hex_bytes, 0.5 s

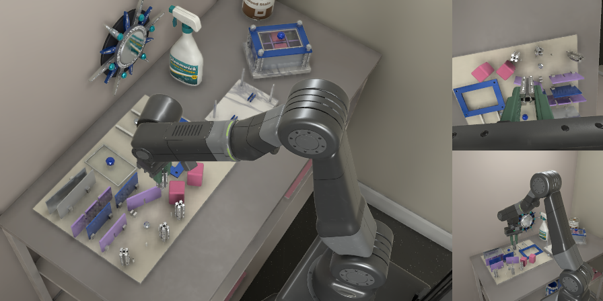R -58 1205 723, 0 100 0, -62 0 -78, 19. Base. Camera 1445, 6 83 55, 100 -8 0

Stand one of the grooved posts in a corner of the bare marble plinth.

8012417C97F28087ADFF4800800800
